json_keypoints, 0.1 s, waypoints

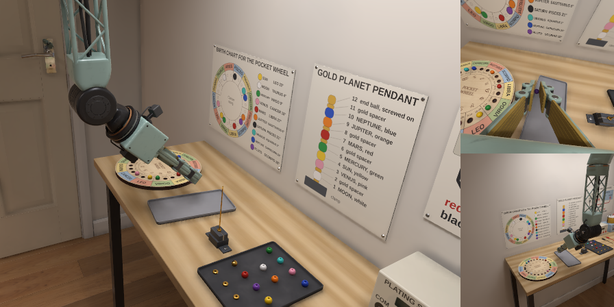R 796 253 78, 74 0 -68, 1 -100 1, 12. Base. Camera 346 -568 564, 52 75 -41, 84 -54 8
{"arm": {"points": [707.8, 253.0, 159.4, 795.8, 269.6, 77.9, 796.3, 237.3, 78.2]}, "base": [0.0, 0.0, 0.000]}

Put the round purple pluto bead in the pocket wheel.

{"arm": {"points": [718.9, 275.9, 159.8, 806.0, 295.9, 78.4, 807.8, 266.3, 78.4]}, "base": [0.4, 0.0, 0.000]}
